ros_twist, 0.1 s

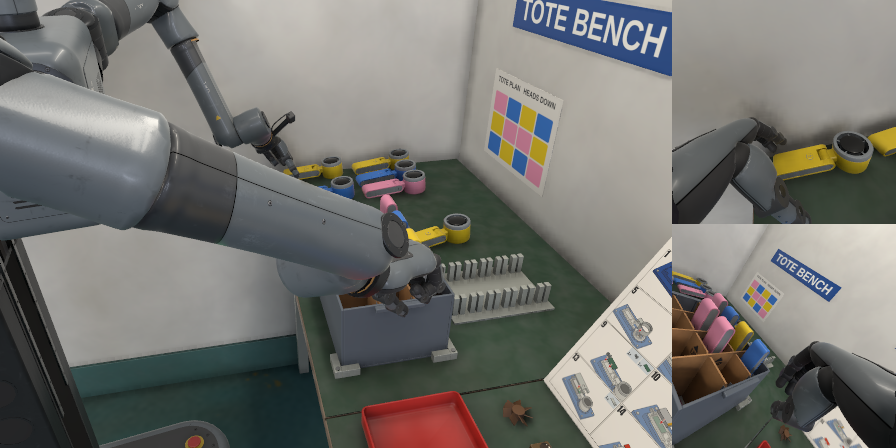R 489 -329 964, 33 11 -94, 89 29 35, 18, tips 17 29 123, 25 64 124, 6 64 124, -13 41 66. L 533 464 834, 50 -4 -87, -2 -100 4, 93, tips 16 8 123, 29 -102 125, 6 -102 125, -13 -40 66. Base. Camera 205 -813 1403, 29 81 -50, 94 -34 -1

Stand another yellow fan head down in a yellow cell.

right_twist: {linear: {x: 0.000, y: 0.000, z: 0.000}, angular: {x: 0.00, y: 0.00, z: 0.00}}
right_gripper: {position: 0.018}
right_thumb: {thumb_x: 0.000, thumb_y: 0.000, thumb_z: 0.000}
right_index: {index_x: 0.000, index_y: 0.000, index_z: 0.000}
right_middle: {middle_x: 0.000, middle_y: 0.000, middle_z: 0.000}
right_ring: {ring_x: 0.000, ring_y: 0.000, ring_z: 0.000}
left_twist: {linear: {x: 0.001, y: 0.000, z: -0.021}, angular: {x: 0.00, y: 0.00, z: 0.00}}
left_gripper: {position: 0.094}
left_thumb: {thumb_x: 0.000, thumb_y: 0.000, thumb_z: 0.000}
left_index: {index_x: 0.000, index_y: 0.000, index_z: 0.000}
left_middle: {middle_x: 0.000, middle_y: 0.000, middle_z: 0.000}
left_ring: {ring_x: 0.000, ring_y: 0.000, ring_z: 0.000}
cmd_vel: {linear: {x: 0.000, y: 0.000}, angular: {z: 0.00}}
